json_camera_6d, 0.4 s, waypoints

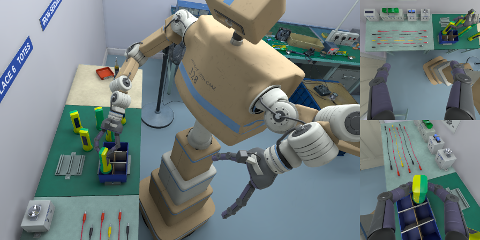R -326 138 954, -30 95 -3, -95 -29 3, 23, tips 0 -20 145, 0 19 146. L 105 163 569, -64 49 59, -7 -80 59, 126, tips 0 75 146, 0 -74 147. Base. Camera 1076, 17 -65 -74
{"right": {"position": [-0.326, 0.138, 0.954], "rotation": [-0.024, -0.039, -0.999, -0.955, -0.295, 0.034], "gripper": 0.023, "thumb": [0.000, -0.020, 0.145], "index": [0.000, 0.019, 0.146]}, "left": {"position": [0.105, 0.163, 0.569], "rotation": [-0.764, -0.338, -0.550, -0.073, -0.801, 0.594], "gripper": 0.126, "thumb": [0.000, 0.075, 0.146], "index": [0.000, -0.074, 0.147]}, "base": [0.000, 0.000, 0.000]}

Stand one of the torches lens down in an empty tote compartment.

{"right": {"position": [-0.333, 0.165, 0.985], "rotation": [-0.023, -0.039, -0.999, -0.955, -0.296, 0.034], "gripper": 0.008, "thumb": [0.000, 0.005, 0.133], "index": [0.000, -0.017, 0.126]}, "left": {"position": [0.105, 0.163, 0.569], "rotation": [-0.764, -0.339, -0.550, -0.073, -0.800, 0.595], "gripper": 0.126, "thumb": [0.000, 0.075, 0.146], "index": [0.000, -0.074, 0.147]}, "base": [0.000, 0.000, 0.000]}
